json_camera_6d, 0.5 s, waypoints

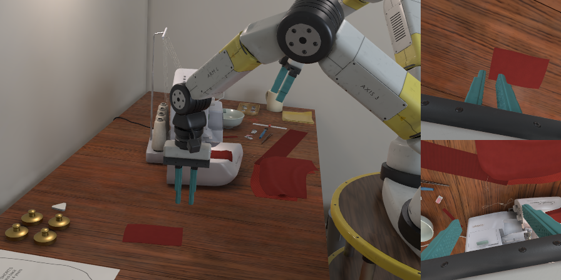R 236 -164 1737, -40 86 31, 3 35 -94, 110. L -64 145 1232, -7 94 35, -100 -8 1, 21. Camera 682, 7 -94 -35
{"right": {"position": [0.236, -0.164, 1.737], "rotation": [0.916, 0.367, 0.163, 0.026, 0.351, -0.936], "gripper": 0.110}, "left": {"position": [-0.064, 0.145, 1.232], "rotation": [-0.037, 0.346, -0.938, -0.997, -0.078, 0.011], "gripper": 0.021}}

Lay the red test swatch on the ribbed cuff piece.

{"right": {"position": [0.237, -0.164, 1.737], "rotation": [0.916, 0.367, 0.163, 0.026, 0.351, -0.936], "gripper": 0.110}, "left": {"position": [-0.087, 0.238, 1.268], "rotation": [-0.028, 0.345, -0.938, -0.997, -0.071, 0.004], "gripper": 0.021}}
